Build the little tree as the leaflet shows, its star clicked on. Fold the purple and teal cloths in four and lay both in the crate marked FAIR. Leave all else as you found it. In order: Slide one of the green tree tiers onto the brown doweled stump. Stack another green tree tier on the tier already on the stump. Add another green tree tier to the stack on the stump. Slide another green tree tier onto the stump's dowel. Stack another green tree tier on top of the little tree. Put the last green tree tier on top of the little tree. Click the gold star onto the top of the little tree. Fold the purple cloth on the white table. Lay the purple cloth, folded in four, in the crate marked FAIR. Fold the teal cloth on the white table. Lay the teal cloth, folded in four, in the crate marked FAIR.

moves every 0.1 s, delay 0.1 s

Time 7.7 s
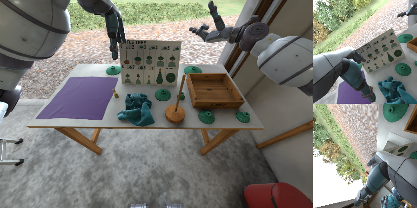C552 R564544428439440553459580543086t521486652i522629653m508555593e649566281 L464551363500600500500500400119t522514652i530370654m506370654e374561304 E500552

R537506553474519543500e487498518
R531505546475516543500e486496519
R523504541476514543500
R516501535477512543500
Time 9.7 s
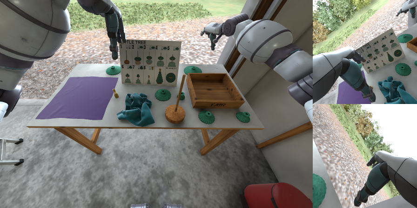C552 R596590462512590541461466586086t521486652i522629653m508555593e626556308 L464550363501600500500500400119t522514652i530370654m506370654e374561304 E500552

R497512491484509523500e495494505
R496508491485508521500e496493503
R496506491486507520500e496495504
R495503492487507519500e495496505
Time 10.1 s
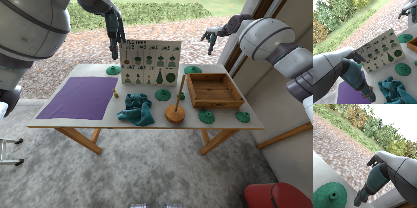C552 R594594457487597521482477595086t521486652i522629653m508555593e624553310 L464550363501600500500500400119t522514652i530370654m506370654e374561304 E500552

R494501493488507518500e496496503
R494498494490506516500e497495503
R495499494491505514500e497497503
R495498494492504512500e498497503
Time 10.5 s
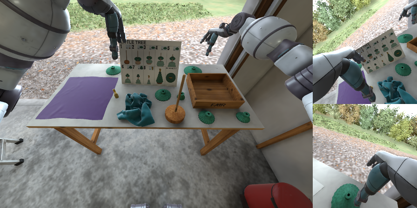C552 R590594454466594509495488599086t521486652i522629653m508555593e623552311 L464551363501600500500500400119t522514652i530370654m506370654e374561304 E500552

R496498495492503511500e497497503
R497497496493502509500e496498503
R497497497495502508500e498497502
R497497498496502506500
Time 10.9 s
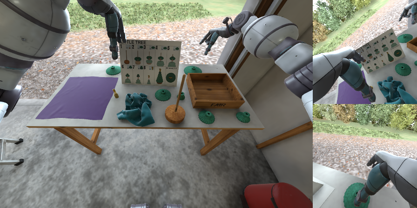C552 R588592452455589503499497600086t521486652i522629653m508555593e622551312 L464550363501600500500500400119t522514652i530370654m506370654e374561304 E500552

R499498498497502504500
R499498499
R500499500500500501500
hold
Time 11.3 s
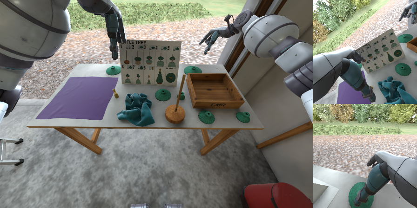C552 R587591452450587501501500600086t521486652i522629653m508555593e622551312 L464551363501600500500500400119t522514652i530370654m506370654e374561304 E500552

hold
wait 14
Li499500500m500503500
Li497500500m500524497
Li494500500m501557479
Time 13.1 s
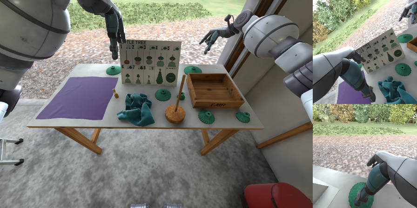C552 R588592452450587501501500600086t521486652i522629653m508555593e622551312 L464551363501600500500500400119t522514652i529370654m506379654e374561304 E500552

Li493500499m502566451
Lm502544447
Lm502516464
hold
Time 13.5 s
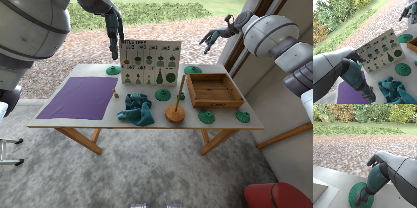C552 R588592452450587501501500600086t521486652i522629653m508555593e622551312 L464551363501600500500500400084t522514652i522374654m508444601e374561304 E500552

Lm500501495
hold
hold
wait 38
R500507500t500501500i500493502 L496504506500499499500t500499500i500501500e493497495
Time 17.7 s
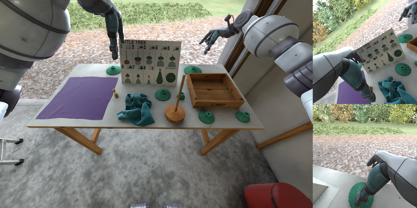C552 R588592452450587501501500600086t521486652i522629653m508555593e622551312 L464551363501600500500500400083t522514652i522374654m508446593e374561304 E500552

R500514500t500504501i500489502 L491509513500499498500t500496501i500505500e484492489
R500524500t500507501i500487501 L484515522500498496500t500493501i500507500e476487482
R499529500t500509501i500489500 L479519527500498495500t500491501i500506499e476493480
R499534500t500510501i500490500 L475523534501497494500t500490500i500506498e480504480
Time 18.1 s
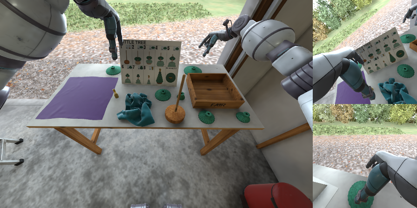C552 R588601451450587501501500600068t522495653i522613655m508555593e621554312 L457557372505600499503499400068t522504653i522386655m508446593e367557298 E500552

R499537500t500510500i500491500 L472527538501497493500t499490500i499507499
R500537501499501500500t500511500i500490500 L470529541502497493500t499489500i499508500
R500534501t500511500i500490500 L469529542502497493500t500489500i500510500e494523486
R500528500t500510500i500489500 L470529543502497493500t500489500i500510500e498524489
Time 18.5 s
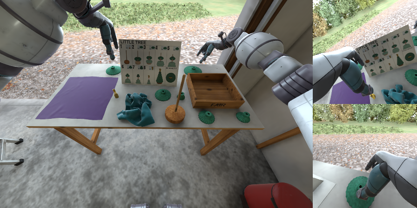C552 R587615452450587500502501600048t522509653i522600655m508555593e618561312 L446568389515599501507500400049t521491653i521397655m508446593e362563292 E500552

R500522500t500510500i500495500 L470529542502496493500t500489500i500510500e499520491
R500517499t500510500i500495500 L470530542502496493500t500489500i500505500
R500512500t500499500i500499500 L470530542502496493500t500492500i500505500
Rt500506499i501490499m500500498 L470530542502497493500t500499500i500505500
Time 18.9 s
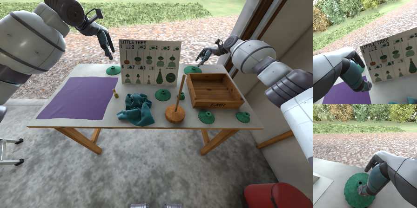C552 R587622451450587500502500600038t522516653i522594655m508555593e616565312 L435580406524597503512500401033t521479653i521405655m508446593e363570290 E500552

R500502500t499500500i500499500m500500499 L470529542502497493500t501489499i502517498m500500497
R500500500t500504500 L469530542502496493500t500499500i500501500m500499500
Rt500504500i499499500 L470529542502496493500t500500501m500500501
Rt501514498i501488498m500500497 L470530542502496493500t500503501m500500502e511509507
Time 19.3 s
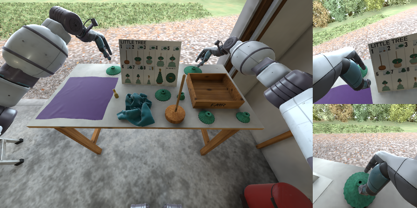C552 R587622452450587500502500600030t521522653i522590654m508555592e616565312 L423591423534594505516500401029t521477654i522408655m508446592e366575291 E500552

Rt500502500i500501500m500500501 L470530542502496493500t500501500e513507510
L469530542502496493500e516506513
L470529542502496494500
L471529541502496494500
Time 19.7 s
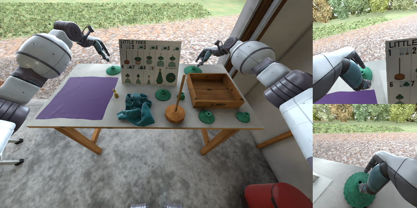C552 R587622451450587500502500600030t521523653i522592655m508555593e616565312 L411603439542590508520499402030t521477653i522407655m508446593e373577297 E500552

L474530538502496494500
L477531533502497495500
L482531526502497497500
L488529518502498498500
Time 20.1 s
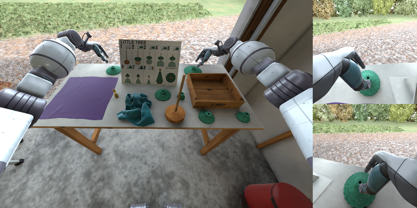C552 R587622451450587500502501600030t521523653i522593655m508555593e616565312 L403615451548587510524499403030t521477653i522407655m508446593e384577305 E500552

L493525511501498499500
L496519506
L499515502
L499509500
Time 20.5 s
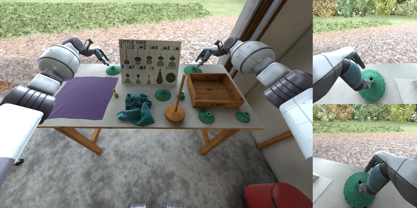C552 R587622451450587500502501600030t521523653i522593655m508555593e616565312 L402622453549587511525499403030t521477653i522407655m508446593e388579308 E500552

hold
hold
hold
R498505498
R495510497
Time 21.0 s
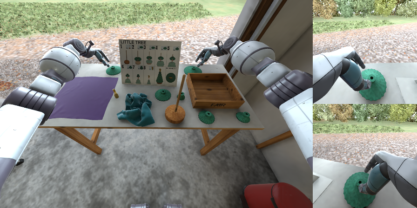C552 R587622451450587500502500600030t521523653i522593655m508555593e616565312 L402622453548587512525499403030t521477653i522407655m508446593e388579307 E500552

R493515496
R492515497
R493515498
R494514499
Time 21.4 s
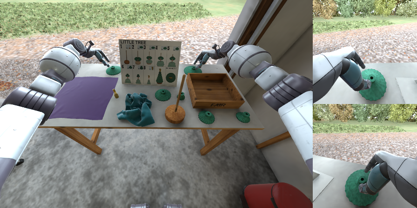C552 R584628450450587500501501600030t521523653i522593655m508555593e616569311 L402622453548587512525499403030t521477653i522407655m508446593e388579307 E500552

R495511499
R496507500
R498503500
hold
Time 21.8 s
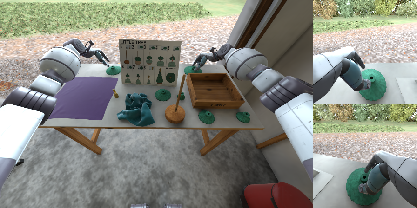C552 R583631450450587500502501600030t521523653i522593655m508555593e615570311 L402622453548587512525499403030t521477653i522407655m508446593e388579307 E500552

hold
Rt500503500i500497500
Rt500507500i500493500
Rt500510500i501490500
Rt500511500i501489500
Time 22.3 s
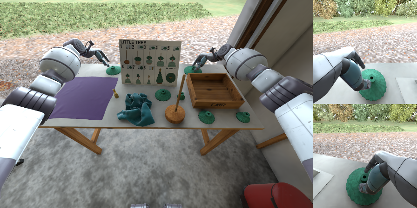C552 R583632450450587500501501600021t521529653i522586655m509555593e615570311 L402622453548587512525499403030t521477653i522407655m508446593e388579307 E500552

Rt500511500i500496500
Rt500499499m500500499
Rt501502498i501495498m500500497
Rt501505498i502491497m500499496
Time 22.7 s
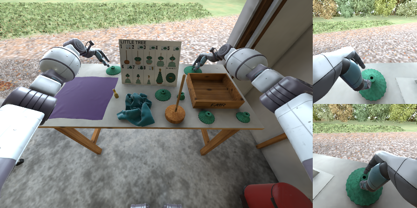C552 R583631450450587500501500600016t521533653i523584655m509555593e615570311 L402622453548587512525499403030t521477653i522407655m508446593e388579307 E500552

R500498500i501493498m500500496
R500494500t501508499i501493499m500500496
R500489500m500500496e504492500
R500484500i501492499m500500496e506490500
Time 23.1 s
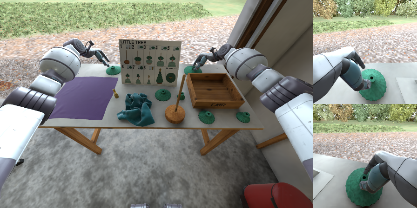C552 R583630450450587500501501600015t521533653i523582655m509554586e616569311 L402623453548587512525499403030t521477653i522407655m508446593e388579307 E500552

R501483500t501509498i501491498m500500496e506491499
R501486500e504494499
R500491500i501491498m500500496e502496500
Re501498500
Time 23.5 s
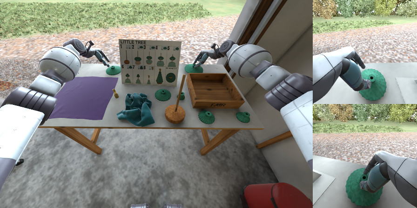C552 R583624450450587500502500600014t521533653i523582655m509555583e618566311 L402622453548587512525499403030t521477653i522407655m508446593e388579307 E500552

hold
Rm500501498
hold
R500498500
R500491500500499501500
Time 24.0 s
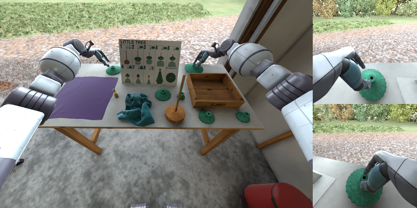C552 R583624450450587500502501600015t521534653i523582655m509556579e618566311 L402622453548587512525499403030t521477653i522407655m508446593e388579307 E500552

R500482500500498501500
R500474498500497500500
R499469495500496499500
R498464489500495500500e514484494
